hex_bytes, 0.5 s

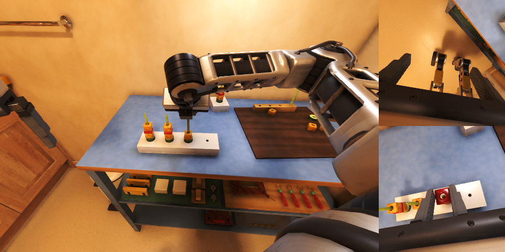R -4 267 380, 3 79 62, 100 0 -5, 28. L -310 195 160, 0 100 0, 90 0 44, 110. Camera 1249, 0 65 76, 100 0 0

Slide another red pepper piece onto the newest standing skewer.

61F800A6D800800800C10800800800800800800000
